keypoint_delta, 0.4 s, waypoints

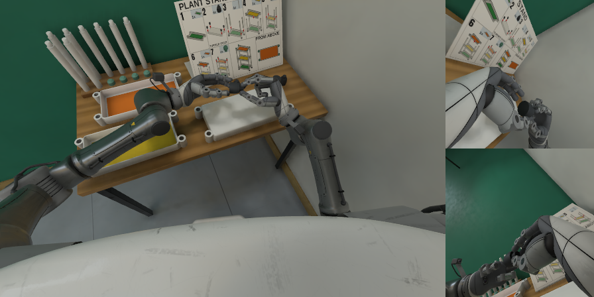R 68 418 434, -99 0 16, 14 -57 81, 6, tips 16 38 134, 27 60 135, 6 59 134, -11 47 60. L 11 420 444, 99 -4 -15, -15 -27 -95, 44, tips 14 -20 134, 25 -81 135, 6 -80 135, -11 -44 71. Base. Head -6 61. Camera 589, 0 88 48, 100 0 0

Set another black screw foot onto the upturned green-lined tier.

R500500500501497505499503496t499516494i496487494m500495497r500499500 L511500499501503512497496487t502493500i500507500m501509500r500500500
